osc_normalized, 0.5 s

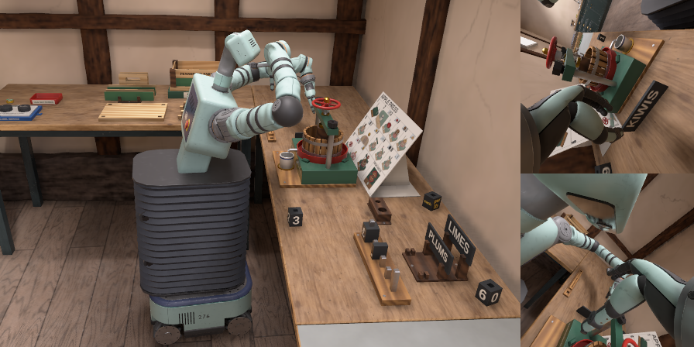R 292 -62 1146, 8 31 -95, 22 92 32, 81, tips 12 -10 103, 17 88 105, 3 90 106. L 537 160 938, 32 -5 -94, 14 99 0, 33, tips 13 -17 104, 18 -62 105, 3 -63 105. Base. Camera -126 -1790 1689, 19 86 -47, 98 -20 3

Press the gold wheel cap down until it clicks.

[0.000, 0.005, 0.000, 0.000, 0.000, 0.000, -1.00, 0.000, 0.000, 0.000, 0.000, 0.000, 0.000, 0.000, 0.000, 0.000, 0.031, 0.537, 0.216, -0.112, 0.032, 0.214, 0.16, 0.000, 0.000, 0.000, 0.000, 0.000, 0.000, 0.000, 0.000, 0.000, 0.000, 0.000, 0.000]
